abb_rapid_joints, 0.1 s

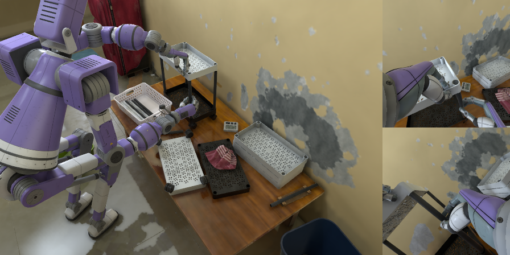R joints 34 3 12 98 8 3 79, 609 -284 218, 90 42 -6, 43 -90 12, 10, tips 15 33 124, 21 59 125, 5 57 125, -12 54 120. L joints 131 -3 -91 68 67 -47 60, 626 -245 352, -12 -35 -93, -90 43 -5, 0, tips 15 -37 124, 21 -49 125, 4 -49 124, -12 -48 120. Torso joints 127. Base. Camera -369 -972 1164, 59 42 -69, 56 -83 -3
T_ROB_R: MoveAbsJ [34.0,3.0,12.0,97.6,7.9,2.8,79.3], vmax, fine, tool0;
T_ROB_R: g_MoveTo 10.2;
T_ROB_R: Set_thumb [14.5,32.7,123.9];
T_ROB_R: Set_index [21.2,58.6,125.3];
T_ROB_R: Set_middle [4.8,57.3,125.1];
T_ROB_R: Set_ring [-11.7,54.2,120.1];
T_ROB_L: MoveAbsJ [130.6,-3.3,-90.7,67.9,67.2,-47.2,60.5], vmax, fine, tool0;
T_ROB_L: g_MoveTo 0.0;
T_ROB_L: Set_thumb [15.3,-37.1,123.9];
T_ROB_L: Set_index [21.2,-48.6,125.1];
T_ROB_L: Set_middle [3.8,-49.2,124.1];
T_ROB_L: Set_ring [-12.0,-48.1,119.8];
Set_torso [127.4];
Set_base [0.0,0.0,0.0];

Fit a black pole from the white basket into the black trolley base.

T_ROB_R: MoveAbsJ [33.7,3.1,12.0,97.7,7.9,2.7,79.3], vmax, fine, tool0;
T_ROB_R: g_MoveTo 0.0;
T_ROB_R: Set_thumb [17.8,58.8,113.3];
T_ROB_R: Set_index [20.0,45.1,120.1];
T_ROB_R: Set_middle [4.2,48.4,120.3];
T_ROB_R: Set_ring [-11.8,52.5,119.4];
T_ROB_L: MoveAbsJ [130.6,-3.3,-90.7,68.0,67.2,-47.2,60.5], vmax, fine, tool0;
T_ROB_L: Set_thumb [17.5,-67.0,109.9];
T_ROB_L: Set_index [18.1,-25.7,113.1];
T_ROB_L: Set_middle [4.6,-45.6,121.7];
T_ROB_L: Set_ring [-11.1,-45.4,119.0];
